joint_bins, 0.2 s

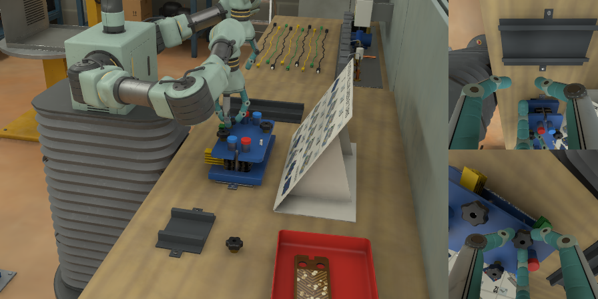R joints 96 30 -73 120 -123 128 131, 399 -97 106, 3 4 -100, -9 100 4, 30, tips 0 -24 147, 18 11 146, -22 11 147. L joints 107 39 -72 120 -114 136 67, 369 164 175, 0 -1 -100, 86 51 0, 43, tips 0 29 147, 26 -15 146, -25 -15 146. Torso joints 248. Base. Camera 687 -1395 692, -20 87 -46, 97 23 1

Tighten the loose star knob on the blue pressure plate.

134 129 123 126 136 122 88 60 128 125 128 131 129 128 125 129 128 128 128 128 128 128 128 128 78 128 128 128 128 128 128 128 128 128 128 128 128 128
